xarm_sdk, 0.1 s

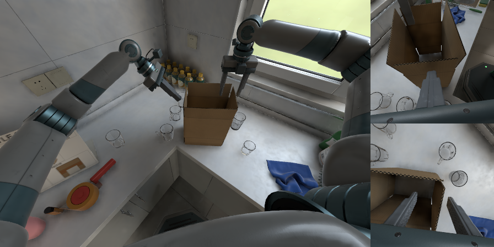R 587 -354 305, 0 0 -100, -31 -95 0, 72. L 614 -105 303, -20 -61 -77, -95 31 1, 0. Base. Head -14 50. Camera 131 -20 703, 62 -15 -77, -24 -97 0
right.set_servo_cartesian([586.7, -353.9, 305.2, -179.8, 0.1, -18.0])
right.set_gripper_position(478)
left.set_servo_cartesian([614.4, -105.3, 302.7, 179.6, -40.0, -107.6])
left.set_gripper_position(0)
base.move(0.0, 0.0, 0.0)
head.move(-13.9, 50.0)

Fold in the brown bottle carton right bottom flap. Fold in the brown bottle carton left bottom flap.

right.set_servo_cartesian([599.4, -316.7, 298.0, -179.8, 0.0, -18.0])
left.set_servo_cartesian([599.2, -151.7, 292.6, 179.6, -40.0, -107.6])
